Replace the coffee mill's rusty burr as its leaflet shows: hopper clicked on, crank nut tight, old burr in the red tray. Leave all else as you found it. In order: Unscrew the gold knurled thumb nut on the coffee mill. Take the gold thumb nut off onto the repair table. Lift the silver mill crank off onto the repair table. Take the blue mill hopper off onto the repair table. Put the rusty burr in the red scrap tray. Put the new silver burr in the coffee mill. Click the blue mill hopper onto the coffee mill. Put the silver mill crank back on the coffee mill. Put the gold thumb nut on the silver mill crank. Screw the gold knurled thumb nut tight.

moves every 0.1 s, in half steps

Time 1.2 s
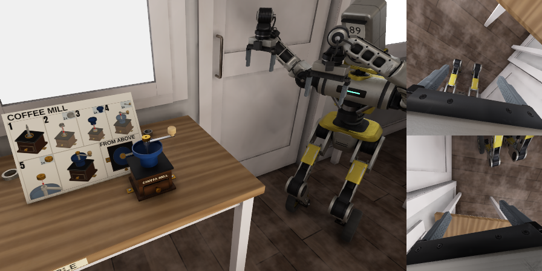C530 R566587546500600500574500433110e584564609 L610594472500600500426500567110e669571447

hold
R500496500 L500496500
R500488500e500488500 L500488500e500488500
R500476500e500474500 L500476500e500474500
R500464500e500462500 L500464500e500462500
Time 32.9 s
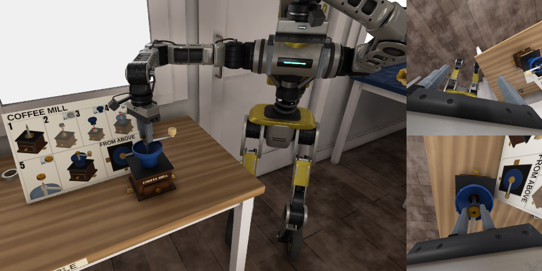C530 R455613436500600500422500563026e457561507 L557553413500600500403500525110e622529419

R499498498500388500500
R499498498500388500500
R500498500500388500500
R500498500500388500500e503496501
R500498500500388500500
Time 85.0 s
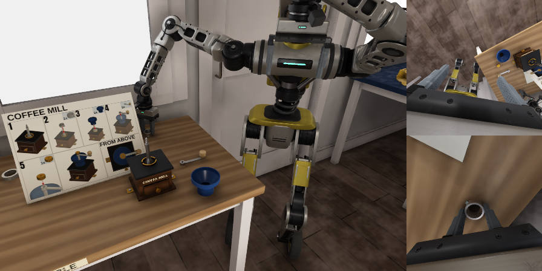C530 R437657524500600500409500542041e472545550 L557553413500600500403500525110e622530419

R500500500500500500490
R500496500500502500490
R500476500500504500490
R503454501500510500500e521478520
R514434503500520500500e534462526
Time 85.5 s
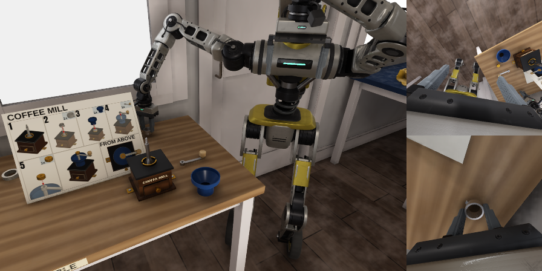C530 R437652524500600500411500545041e474542552 L557553413500600500403500525110e622530419

R525422503500530500500e543448525
R534414506500536500500e552438525
R541410506500538500500e560436522
R544410499499540498500
R542412489499540498500
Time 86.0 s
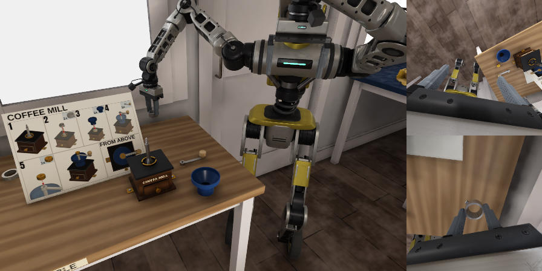C530 R445632525500600500427500569041e488526558 L557553413500600500403500525110e622530419

R540418469500538500500
R537424450500536500500
R533438427501530497500
R528450406499524498500e490486476
R523464395499522498500e468516489
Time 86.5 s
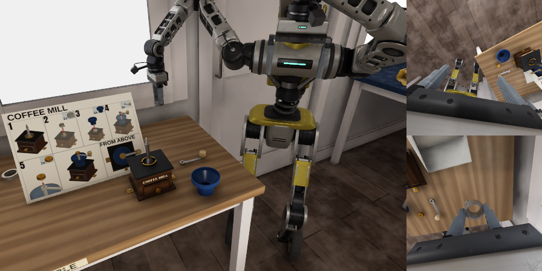C530 R455611509500600501454500589041e495515553 L558553413500600500403500525110e622530419

R520470393499520498500e449538493
R516472390500520500500e438538479
R515472389498520501500e438524455
R509476387498520501500
R505480388500520500500e446506418
